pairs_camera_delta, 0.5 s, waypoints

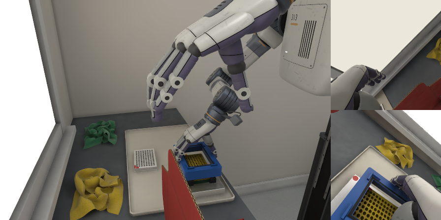R 104 164 782, 3 93 37, -98 10 -18, 96, tips 15 -18 120, 21 113 119, 4 112 122, -12 112 119, -28 105 102. L 49 -7 309, 1 92 39, 100 -2 2, 96, tips 15 12 123, 21 -106 124, 4 -106 125, -12 -107 122, -28 -104 102. Base. Camera 535, -1 -92 -39

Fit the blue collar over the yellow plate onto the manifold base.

R: position x=+1 y=+12 z=+6 rotation rx=+0.5 ry=+0.4 rz=+0.4 thumb thumb_x=-3 thumb_y=+18 thumb_z=+3 index index_x=+0 index_y=-16 index_z=+5 middle middle_x=+0 middle_y=-11 middle_z=+2 ring ring_x=+1 ring_y=-8 ring_z=+2 little little_x=+0 little_y=+0 little_z=+1 | L: position x=+0 y=+0 z=+0 | base forward=+0 left=+0 turn_left=+0.0
